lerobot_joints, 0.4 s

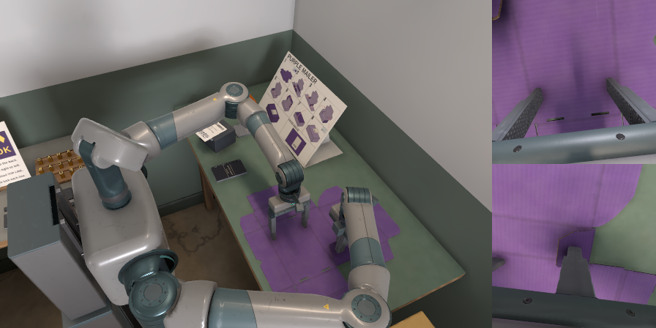R joints 92 34 -97 95 -89 84 -119, 640 -175 43, 0 0 -100, -1 -100 0, 0. L joints 92 17 -100 106 89 -72 -2, 533 -31 16, 0 -14 -99, -100 0 0, 109. Torso joints 609. Base. Camera 118 -611 1118, 27 62 -74, 91 -41 -1
{"right_j1.pos": 92.2, "right_j2.pos": 33.8, "right_j3.pos": -96.6, "right_j4.pos": 94.7, "right_j5.pos": -88.9, "right_j6.pos": 84.4, "right_j7.pos": -118.9, "right_grip.pos": 0, "left_j1.pos": 91.6, "left_j2.pos": 17.3, "left_j3.pos": -100.0, "left_j4.pos": 105.7, "left_j5.pos": 89.0, "left_j6.pos": -72.3, "left_j7.pos": -1.6, "left_grip.pos": 86, "t1.pos": 608.9, "forward.pos": 0.0, "left.pos": 0.0, "turn_left.pos": 0.0}

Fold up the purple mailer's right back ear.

{"right_j1.pos": 90.5, "right_j2.pos": 32.9, "right_j3.pos": -97.0, "right_j4.pos": 94.1, "right_j5.pos": -90.3, "right_j6.pos": 83.0, "right_j7.pos": -118.5, "right_grip.pos": 0, "left_j1.pos": 90.6, "left_j2.pos": 17.4, "left_j3.pos": -100.5, "left_j4.pos": 105.5, "left_j5.pos": 88.3, "left_j6.pos": -71.5, "left_j7.pos": -1.9, "left_grip.pos": 86, "t1.pos": 607.9, "forward.pos": -0.1, "left.pos": 0.0, "turn_left.pos": 0.0}
